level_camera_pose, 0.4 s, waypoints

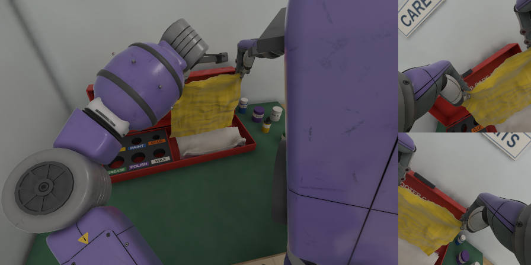R 129 279 578, -10 96 27, -32 -29 90, 0, tips 13 40 125, 22 49 125, 3 50 126, -13 47 121. L -55 285 522, -8 96 28, 26 29 -92, 0, tips 15 -34 122, 21 -45 124, 4 -43 123, -13 -47 122. Base. Camera 550, 0 68 73, 100 0 0
R532570394490596527468471590000t500500500i500500500m500500500r500500500 L486571381492596528526529408000t500500500i500500500m500500500r500500500 B500500500

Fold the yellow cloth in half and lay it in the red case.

R534570401489595530468469590000t508544473i496473486m502485491 L488571387491595530525531408000t506464481i498521487m502508494 B499500500
